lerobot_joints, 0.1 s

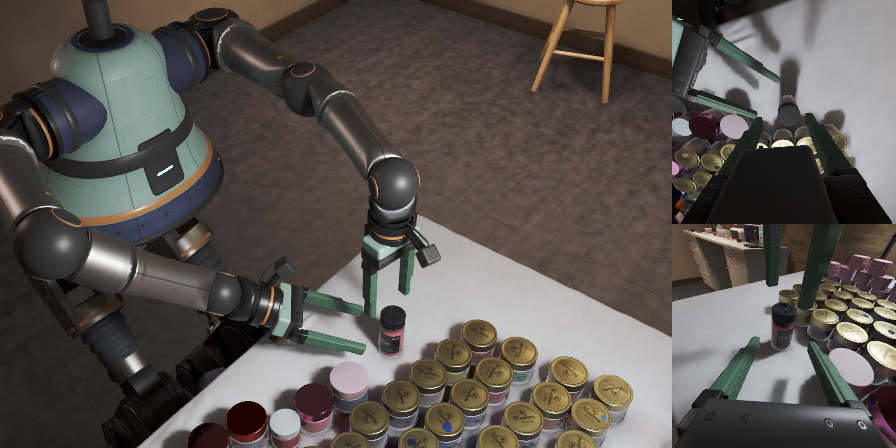R joints 98 20 -137 100 -24 -36 -45, 560 11 58, 70 60 -38, 65 -76 1, 71. L joints 95 -9 -101 21 102 -91 -161, 594 45 124, 0 1 -100, 18 98 1, 62. Torso joints 233. Camera 1025 -619 951, -48 59 -65, 78 63 0
{"right_j1.pos": 98.0, "right_j2.pos": 19.7, "right_j3.pos": -136.5, "right_j4.pos": 99.6, "right_j5.pos": -23.6, "right_j6.pos": -36.4, "right_j7.pos": -45.2, "right_grip.pos": 89, "left_j1.pos": 95.5, "left_j2.pos": -8.9, "left_j3.pos": -100.9, "left_j4.pos": 21.2, "left_j5.pos": 102.3, "left_j6.pos": -91.2, "left_j7.pos": -160.9, "left_grip.pos": 78, "t1.pos": 233.3}

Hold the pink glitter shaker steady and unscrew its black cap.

{"right_j1.pos": 98.1, "right_j2.pos": 19.6, "right_j3.pos": -136.6, "right_j4.pos": 99.7, "right_j5.pos": -23.5, "right_j6.pos": -36.4, "right_j7.pos": -45.2, "right_grip.pos": 89, "left_j1.pos": 95.6, "left_j2.pos": -8.7, "left_j3.pos": -100.9, "left_j4.pos": 21.7, "left_j5.pos": 102.3, "left_j6.pos": -91.1, "left_j7.pos": -160.5, "left_grip.pos": 77, "t1.pos": 233.3}
